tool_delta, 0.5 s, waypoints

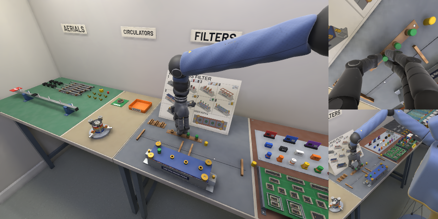R 83 541 588, 2 100 -8, 31 -8 -95, 4, tips 0 -13 177, 15 13 179, -15 14 178. Camera 576, 0 57 82, 100 0 0

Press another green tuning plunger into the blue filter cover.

R500500500500500500496t500507497i500495498m500496498
